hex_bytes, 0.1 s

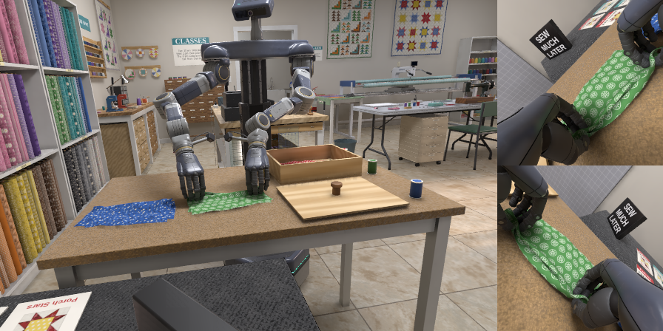R -178 345 874, 3 100 -6, 42 -7 -91, 4, tips 16 42 122, 21 60 124, 4 62 124, -13 59 122, -28 61 109. L -4 345 896, -1 100 -9, 10 9 99, 6, tips 16 -38 122, 21 -58 124, 4 -60 124, -13 -57 122, -27 -59 110. Base. Camera 360, -1 28 96, 100 5 0

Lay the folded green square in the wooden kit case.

800800800800800800FBA8008008008007E98008008008008008008008008008008067F8804800800800FB8800800800800800800800800800800800800800800800800800800
